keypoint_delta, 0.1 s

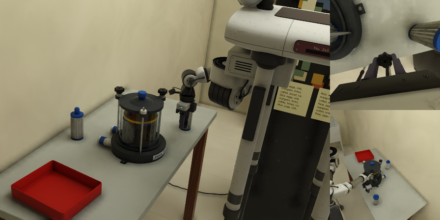R 159 792 1512, 0 100 1, 44 -1 90, 37. Base. Camera 880, 4 43 90, 100 -9 0

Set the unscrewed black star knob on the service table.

R500545500516500533484500467
